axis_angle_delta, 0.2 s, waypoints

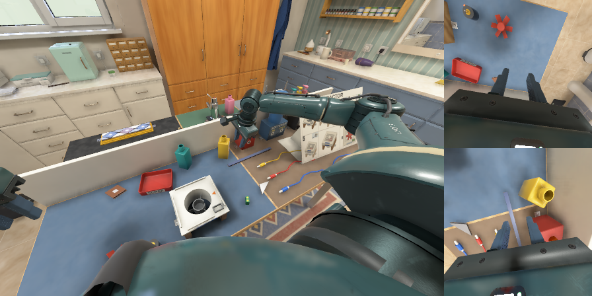R 493 -342 980, 21 -1 -98, 98 -1 21, 36. L 419 278 1082, 0 0 -100, 7 100 0, 39. Base. Camera 101 -40 1406, 63 -35 -69, -48 -88 0

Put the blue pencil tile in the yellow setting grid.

right position: -0.2 -0.4 -7.0; rotation: -0.16 -0.29 0.94 1.0
left position: 0.0 0.0 0.0; rotation: 0.10 0.05 0.99 0.5
base: 0.0 0.0 0.0
